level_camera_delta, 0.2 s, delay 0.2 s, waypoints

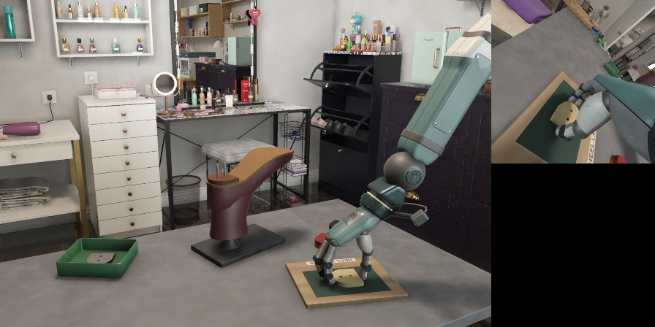R 194 449 792, -1 100 0, -99 -1 -16, 53, tips 15 8 124, 21 75 126, 4 78 125. Base. Camera 473, 0 26 96, 100 1 0

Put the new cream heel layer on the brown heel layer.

R501502500500500500483t501513499i500493499m500496499 B500500500
